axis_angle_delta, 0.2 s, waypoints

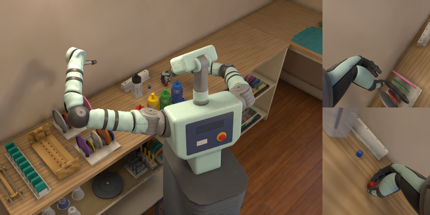R 651 -68 17, 1 0 -100, 93 37 1, 14, tips 13 25 105, 20 52 105, 6 50 106. L 482 464 341, 0 0 -100, -99 -14 0, 16, tips 13 -25 104, 20 -54 105, 5 -54 105. Base. Camera -902 561 1361, 68 -26 -68, -36 -93 0

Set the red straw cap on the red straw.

right position: 0.0 0.0 0.0; gripper: 1.3; thumb: -0.1 -0.1 0.0; index: 0.0 -0.5 0.0; middle: 0.0 0.0 -0.1
left gripper: 1.6; thumb: 0.0 0.0 0.0; index: 0.0 0.0 0.0; middle: 0.0 0.0 0.0
